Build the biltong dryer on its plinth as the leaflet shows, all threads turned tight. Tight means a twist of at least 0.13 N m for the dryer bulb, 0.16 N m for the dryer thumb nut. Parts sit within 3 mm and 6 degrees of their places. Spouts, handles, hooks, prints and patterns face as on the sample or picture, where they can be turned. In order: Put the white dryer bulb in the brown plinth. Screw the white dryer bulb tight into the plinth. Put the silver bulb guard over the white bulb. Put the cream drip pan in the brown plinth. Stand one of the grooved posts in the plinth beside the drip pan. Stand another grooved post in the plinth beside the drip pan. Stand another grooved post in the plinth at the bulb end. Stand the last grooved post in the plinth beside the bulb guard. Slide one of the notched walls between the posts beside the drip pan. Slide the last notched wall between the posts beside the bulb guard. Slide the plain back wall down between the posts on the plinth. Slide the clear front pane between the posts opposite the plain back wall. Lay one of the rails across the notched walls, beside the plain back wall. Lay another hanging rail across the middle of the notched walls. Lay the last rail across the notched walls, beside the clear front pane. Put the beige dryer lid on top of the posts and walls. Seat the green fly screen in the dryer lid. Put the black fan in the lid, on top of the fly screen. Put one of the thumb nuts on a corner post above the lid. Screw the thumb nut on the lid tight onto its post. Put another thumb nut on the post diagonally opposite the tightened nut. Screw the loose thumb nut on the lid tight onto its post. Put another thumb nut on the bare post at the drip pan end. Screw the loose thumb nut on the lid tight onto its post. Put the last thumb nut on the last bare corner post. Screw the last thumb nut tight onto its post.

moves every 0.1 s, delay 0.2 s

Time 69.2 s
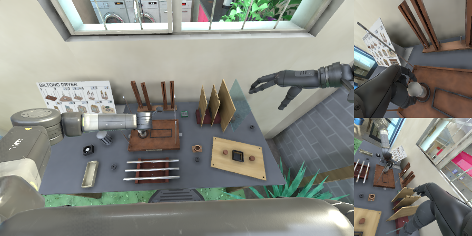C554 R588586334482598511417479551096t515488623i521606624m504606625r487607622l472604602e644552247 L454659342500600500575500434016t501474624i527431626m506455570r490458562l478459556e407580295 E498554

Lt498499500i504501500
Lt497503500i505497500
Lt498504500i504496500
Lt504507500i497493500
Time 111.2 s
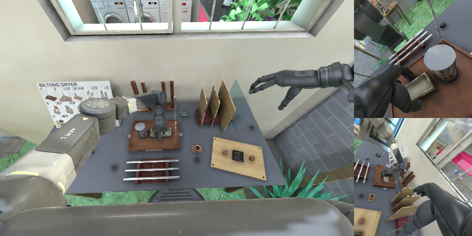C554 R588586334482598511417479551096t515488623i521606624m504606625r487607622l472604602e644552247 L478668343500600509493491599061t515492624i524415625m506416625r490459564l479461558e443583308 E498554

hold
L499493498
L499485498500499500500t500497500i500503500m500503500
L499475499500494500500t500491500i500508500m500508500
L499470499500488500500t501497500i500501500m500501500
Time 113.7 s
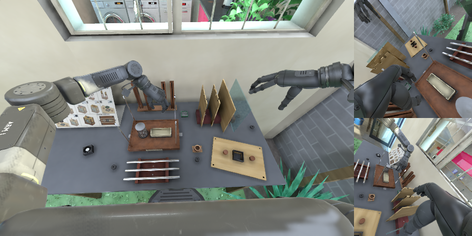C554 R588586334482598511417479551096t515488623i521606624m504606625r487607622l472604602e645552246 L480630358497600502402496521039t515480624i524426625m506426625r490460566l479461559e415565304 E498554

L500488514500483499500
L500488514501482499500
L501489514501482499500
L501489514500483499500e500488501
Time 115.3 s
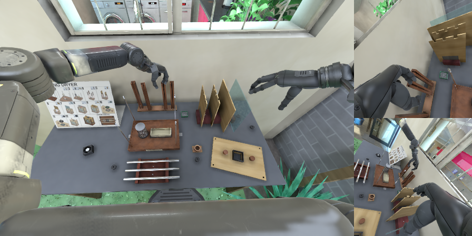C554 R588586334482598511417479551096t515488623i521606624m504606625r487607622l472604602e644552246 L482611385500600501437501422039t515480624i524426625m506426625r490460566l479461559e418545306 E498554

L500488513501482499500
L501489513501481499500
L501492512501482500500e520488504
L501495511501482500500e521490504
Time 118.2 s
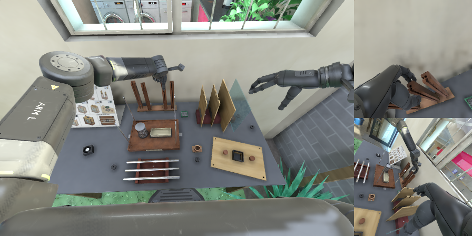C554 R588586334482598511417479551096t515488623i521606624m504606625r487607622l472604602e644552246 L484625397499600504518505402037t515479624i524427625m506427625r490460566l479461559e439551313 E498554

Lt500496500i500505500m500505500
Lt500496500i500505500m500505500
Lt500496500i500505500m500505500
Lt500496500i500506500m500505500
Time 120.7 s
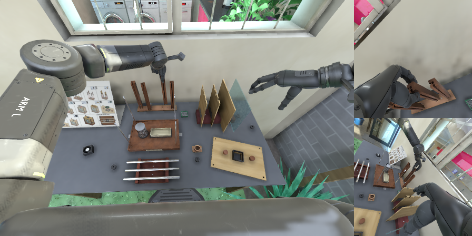C554 R588586334482598511417479551096t515488623i521606624m504606625r487607622l472604602e644552246 L483612397499600504519504402020t515471624i523437625m506437625r490458556l478459551e437545312 E498554

L502488494
L503483491499501500500
L505474487
L507467483500502500500
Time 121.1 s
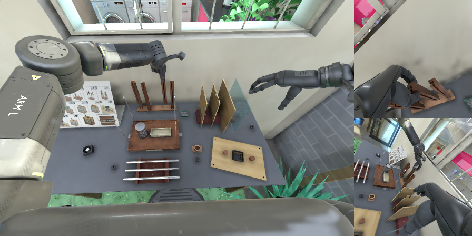C554 R588586333482598511417479551096t515488623i521606624m504606625r487607622l472604602e644552246 L484610396499600504518505402020t515471624i523437625m506437625r490458556l478458551e437542312 E498554

L509461480500502500500e495474494
L510456478499502500500e496471492
L511454478499502500500e497472491
L511454477499503500500e498474491
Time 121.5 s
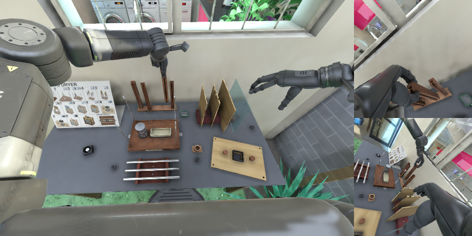C554 R588586333482598511417479551096t515488623i521606624m504606625r487607622l472604602e644552246 L488597389499600504516504401020t515471624i523437625m506437625r490458556l478458551e434534310 E498554

L511454477e499475490
L510455477500502500500e500476490
L510455478500502500500e502477490
L509456479499502500500e504478490
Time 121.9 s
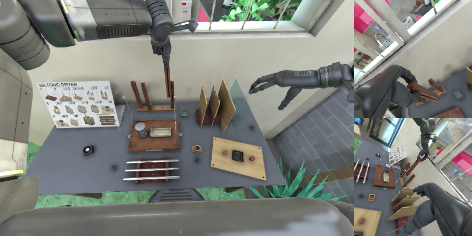C554 R588586334482598511417479551096t515488623i521606624m504606625r487607622l472604602e644552246 L493577380499600503513503401019t515471624i523437625m506437625r490458556l478458551e433521306 E498554

L509460480499502500500
L508464482499502500500
L507471484500502500500
L506478486500502500500
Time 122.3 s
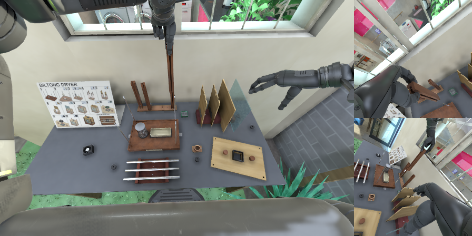C554 R588586334482598511417479551096t515488623i521606624m504606625r487607622l472604602e644552247 L498558371499600503510503401019t515471624i523437625m506437625r490458556l478458551e433512301 E498554

L504494490
L502508494499501500500
L500513497499501500500
L499511499500501500500
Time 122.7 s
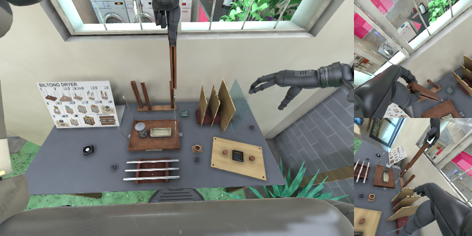C554 R588586334482598511417479551096t515488623i521606624m504606625r487607622l472604602e644552247 L501550366499600503507503400019t515471624i523437625m506437625r490458556l478458551e434508299 E498554

L498507499
L499504498
L499502498e501498499
L499502499
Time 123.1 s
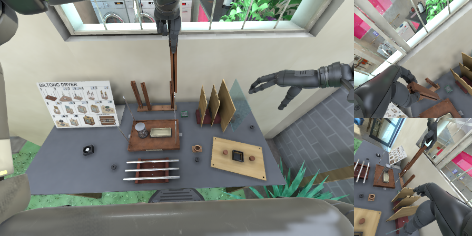C554 R588586334482598511417479551096t515488623i521606624m504606625r487607622l472604602e644552246 L501555365499600502506502400019t515471624i523437625m506437625r490458556l478458551e433510300 E498554

L499502499
L499503499
L498502499
L498502499
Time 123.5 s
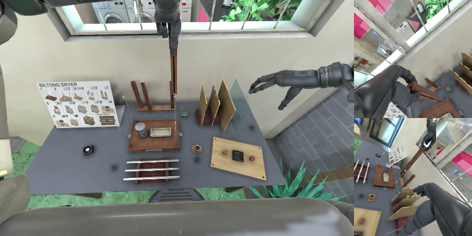C554 R588586334482598511417479551096t515488623i521606624m504606625r487607622l472604602e644552247 L502557365499600502506502400019t515471624i523437625m506437625r490458556l478458551e433510300 E498554

hold
hold
hold
L499499498
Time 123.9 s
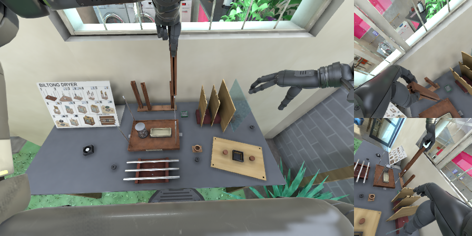C554 R588586334482598511417479551096t515488623i521606624m504606625r487607622l472604602e644552247 L501558365499600502506502400019t515471624i523437625m506437625r490458556l478458551e433510300 E498554

L500501498
L500502498
L500503498
L499503498
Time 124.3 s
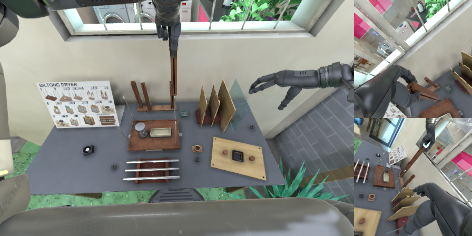C554 R588586334482598511417479551096t515488623i521606624m504606625r487607622l472604602e644552247 L502558365499600502506502400019t515471624i523437625m506437625r490458556l478458551e433511300 E498554

L499503498
L498503499
L498504499
L499498499t502489497i500505499r500499499
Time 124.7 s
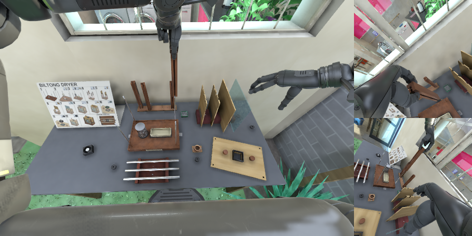C554 R588586334482598511417479551096t515488623i521606624m504606625r487607622l472604602e644552247 L502560364499600502506502400019t515471624i523437625m506437625r490458556l478458551e433511301 E498554

L499498499
hold
hold
hold
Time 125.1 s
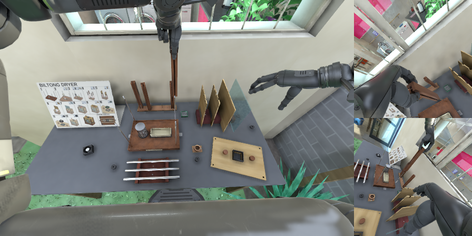C554 R588586334482598511417479551096t515488623i521606624m504606625r487607622l472604602e644552247 L502560364499600502506502400020t516471624i524437625m506437625r490457556l478458551e433511301 E498554

hold
L499496499
L499494499
L499493499
L499494499
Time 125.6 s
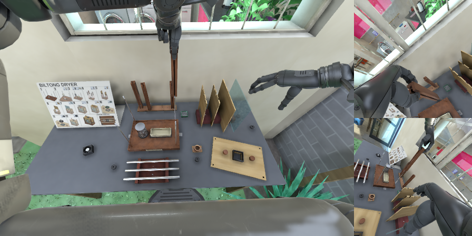C554 R588586334482598511417479551096t515488623i521606624m504606625r487607622l472604602e644552247 L502560364499600502506502400020t516471624i524437625m506437625r490457555l478458551e433511301 E498554

hold
hold
hold
L499500499
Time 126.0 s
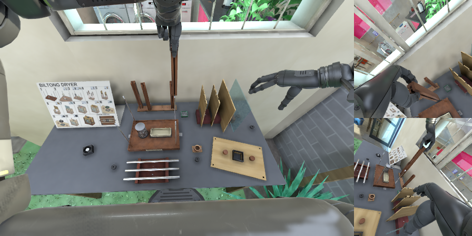C554 R588586334482598511417479551096t515488623i521606624m504606625r487607622l472604602e644552247 L502558364499600502506502400020t516471624i524437625m506437625r490457555l478458551e433511301 E498554

L499502499
L499504499
L499504499
L498504499
L498504499
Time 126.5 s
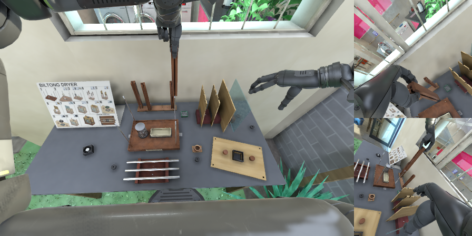C554 R588586334482598511417479551096t515488623i521606624m504606625r487607622l472604602e644552247 L502559364499600502506502400020t516471624i524437625m506437625r490457555l478458551e433511301 E498554

L499504499
L499504499
L499503499
hold
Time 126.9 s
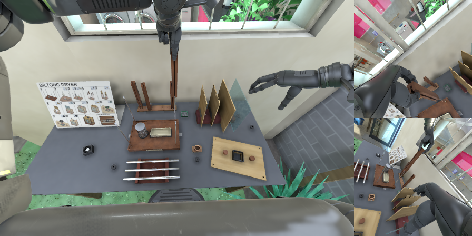C554 R588586334482598511417479551096t515488623i521606624m504606625r487607622l472604602e644552247 L502562365499600502506502400020t516471624i524437625m506437625r490457555l478458551e433512301 E498554

hold
hold
L498505499t501481494i498510497m499509497r500500501l500500501
L498512499500501499500t502470488i497516494m499514494
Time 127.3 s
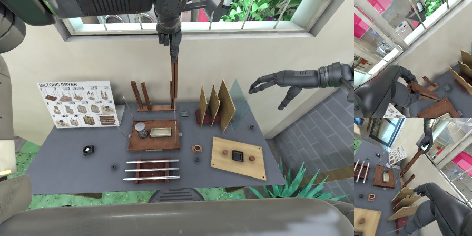C554 R588586334482598511417479551096t515488623i521606624m504606625r487607622l472604602e644552247 L502563365499600502506502400020t516471624i524437625m506437625r490457555l478458551e433513302 E498554

L498516500t503467486i497518494m499516493
L497519500500501499500t503467486
L498524499l500500499e499508504
L499529499i498518493r499499499e501510505
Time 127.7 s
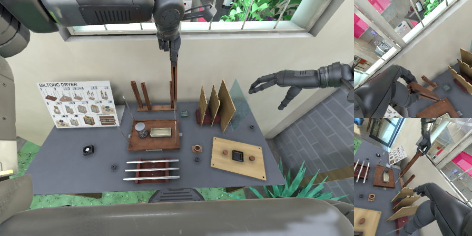C554 R588586334482598511417479551096t515488623i521606624m504606625r487607622l472604602e644552247 L502569365500600502505502400018t515470624i523437625m506438625r490457557l478458552e432515303 E498554

L499532499e501513506
L499534498e502515507
L499534498e503515507
L499535499e503516507
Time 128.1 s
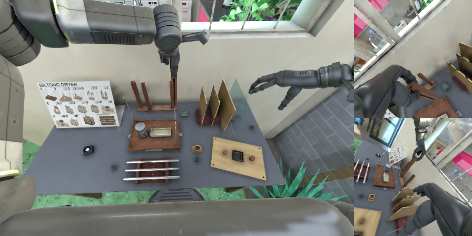C554 R588586334482598511417479551096t515488623i521606624m504606625r487607622l472604602e644552247 L501582365500600502504502400018t515470624i524438625m506438625r490457556l478458551e431520305 E498554

L499534499e504517507
L499535499e504519507
L499535499499500501500e505518506
L499533498498500501500e507517506
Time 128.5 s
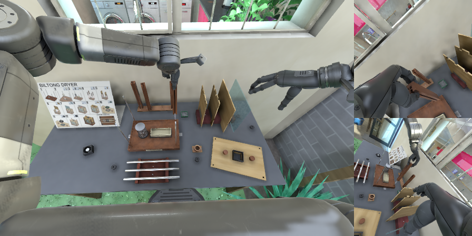C554 R588586334482598511417479551096t515488623i521606624m504606625r487607622l472604602e644552247 L502598365500600502504502400018t515470624i524438625m506438625r489457556l478458551e432527308 E498554

L498530498498500502500e507515505
L498525498498500502500
L498518498
L498511498
